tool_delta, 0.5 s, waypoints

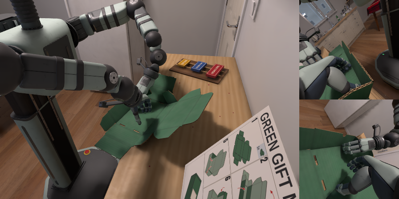R -45 474 532, 18 98 -8, 23 3 97, 56, tips 13 5 104, 18 74 105, 4 74 105, -10 74 102. L -66 500 662, -19 98 8, 47 2 88, 55, tips 13 -5 105, 18 -73 105, 3 -73 105, -10 -74 102. Base. Camera 1399, -2 60 80, 100 4 0

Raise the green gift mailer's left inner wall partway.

R491499533499500495501t500500500i500500500m500499500r500500500 L503496501502500489501t500499500i500499500m500500500r500499500 B500500500
